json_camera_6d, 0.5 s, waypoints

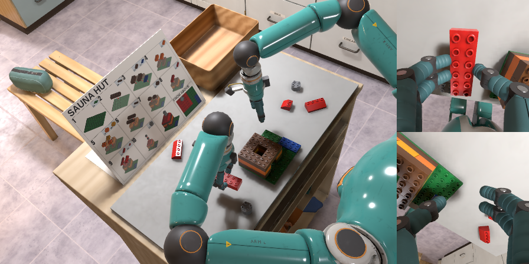R 188 -65 1244, 26 60 76, -11 -76 64, 43, tips 0 -31 145, 12 30 147, -12 29 146. L 75 125 1144, 12 59 80, 49 -73 47, 26, tips 0 21 145, 12 -22 146, -12 -22 146. Base. Camera 1951, -13 -59 -80
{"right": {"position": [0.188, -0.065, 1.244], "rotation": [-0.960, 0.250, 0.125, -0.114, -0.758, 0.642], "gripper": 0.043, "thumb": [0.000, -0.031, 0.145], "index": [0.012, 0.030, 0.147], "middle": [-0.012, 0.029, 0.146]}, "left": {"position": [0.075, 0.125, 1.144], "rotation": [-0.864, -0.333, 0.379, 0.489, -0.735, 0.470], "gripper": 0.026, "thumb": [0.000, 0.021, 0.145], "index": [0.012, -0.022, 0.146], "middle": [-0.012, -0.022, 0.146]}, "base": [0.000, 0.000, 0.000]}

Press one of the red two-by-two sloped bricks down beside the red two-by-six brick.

{"right": {"position": [0.179, -0.138, 1.305], "rotation": [-0.586, 0.732, -0.347, -0.770, -0.372, 0.518], "gripper": 0.043, "thumb": [0.000, -0.031, 0.145], "index": [0.012, 0.030, 0.147], "middle": [-0.012, 0.029, 0.146]}, "left": {"position": [0.133, 0.067, 1.152], "rotation": [-0.826, -0.384, 0.412, 0.549, -0.712, 0.437], "gripper": 0.011, "thumb": [0.000, -0.003, 0.134], "index": [0.012, -0.004, 0.140], "middle": [-0.012, -0.002, 0.139]}, "base": [0.000, 0.000, 0.000]}
